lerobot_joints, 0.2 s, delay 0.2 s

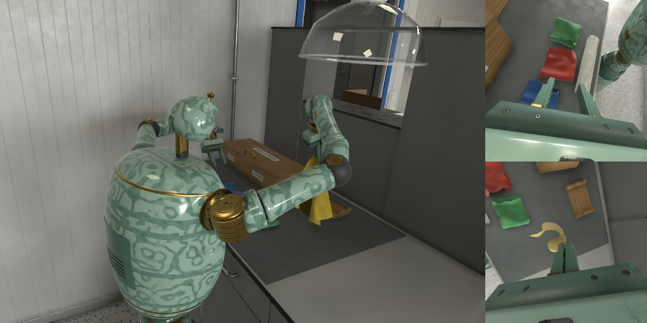R joints 120 28 -79 77 -128 118 -63, 583 -141 1242, 36 12 -93, 91 -28 32, 2. L joints 118 64 -113 76 -70 103 -122, 498 346 1075, -8 -67 -74, -99 13 -1, 44. Torso joints 316. Base. Camera -451 -833 1644, 64 69 -34, 74 -67 5
{"right_j1.pos": 119.6, "right_j2.pos": 27.8, "right_j3.pos": -78.5, "right_j4.pos": 77.4, "right_j5.pos": -127.7, "right_j6.pos": 118.5, "right_j7.pos": -63.2, "right_grip.pos": 2, "left_j1.pos": 117.6, "left_j2.pos": 63.7, "left_j3.pos": -113.0, "left_j4.pos": 76.2, "left_j5.pos": -70.2, "left_j6.pos": 103.3, "left_j7.pos": -122.2, "left_grip.pos": 40, "t1.pos": 316.1, "forward.pos": 0.0, "left.pos": 0.0, "turn_left.pos": 0.0}

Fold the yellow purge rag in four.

{"right_j1.pos": 122.0, "right_j2.pos": 24.0, "right_j3.pos": -76.3, "right_j4.pos": 78.8, "right_j5.pos": -128.2, "right_j6.pos": 118.5, "right_j7.pos": -56.7, "right_grip.pos": 3, "left_j1.pos": 112.4, "left_j2.pos": 59.7, "left_j3.pos": -111.1, "left_j4.pos": 67.2, "left_j5.pos": -63.7, "left_j6.pos": 108.1, "left_j7.pos": -130.6, "left_grip.pos": 40, "t1.pos": 316.0, "forward.pos": 0.0, "left.pos": 0.0, "turn_left.pos": 0.0}
